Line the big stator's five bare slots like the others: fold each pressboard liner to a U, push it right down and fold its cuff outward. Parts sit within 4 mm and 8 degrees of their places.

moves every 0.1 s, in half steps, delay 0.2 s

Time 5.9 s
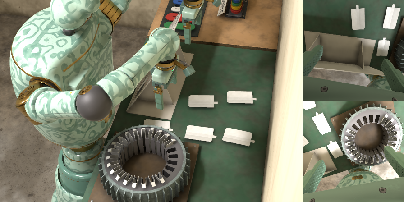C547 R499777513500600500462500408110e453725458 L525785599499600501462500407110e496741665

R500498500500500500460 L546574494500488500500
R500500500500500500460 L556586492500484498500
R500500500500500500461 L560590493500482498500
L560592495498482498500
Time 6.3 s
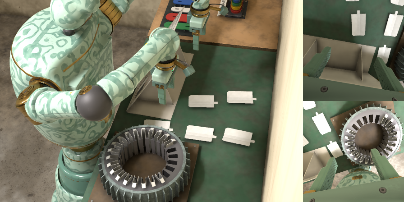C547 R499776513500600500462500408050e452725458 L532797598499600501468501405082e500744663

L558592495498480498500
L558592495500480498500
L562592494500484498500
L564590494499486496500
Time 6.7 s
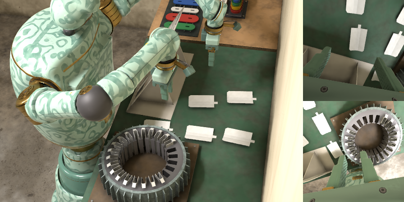C547 R499776513500600499462500408026e453725458 L545816597499600500481500402082e506751658

L564588492499490496500
L564586492
L564588492e529538444
L559586491e524542443
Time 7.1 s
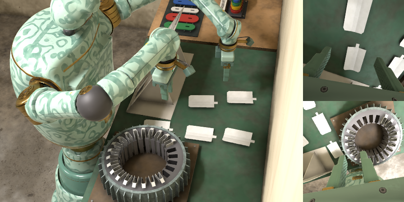C547 R499776513500600499462500408026e453725458 L558836595499600501490501401082e513759649

L541572493
L522552497
L508526500
L502508502
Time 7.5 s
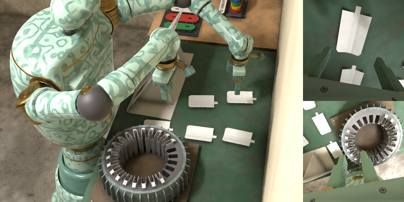C547 R499777513500600500462500408026e453725458 L569852594499600501490501401082e518768638

L500500500
hold
L498506500
L499536506
L499568513
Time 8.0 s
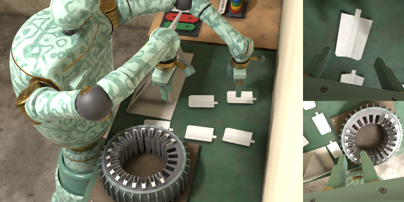C547 R499776513500600500462500408026e453725458 L570855594500600500490500401082e518770636

L500572510
L499558504498498500496
L498538500
L498522500500500498500
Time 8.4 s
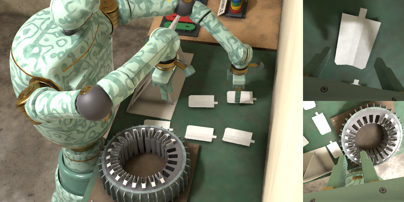C547 R499777513500600500462500408026e453725458 L570866596500600500490500401082e518777634

L500508502
L500502500
hold
L500502500500500500492
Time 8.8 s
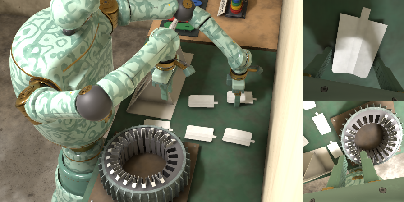C547 R499776513500600500462500408026e453725458 L569871596500600500490500401078e518780632

hold
L500502500498500500493
hold
L498502500498500500494
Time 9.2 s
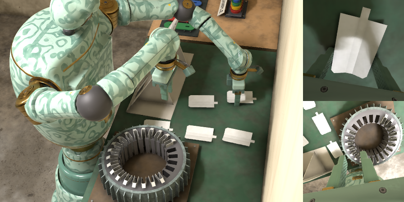C547 R499777513500600500462500408026e453725458 L569871596500600501490501400070e518780632

L498496500500500500500
R500500500 L498496500500500500492
L498486500
L500478500500500500492
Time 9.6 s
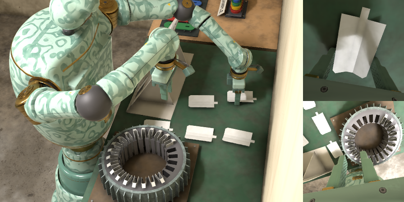C547 R499776513500600500462500408026e453725458 L570870596500600500490500400064e518780633

L500476500
L498484500500500500492
L498492500
hold
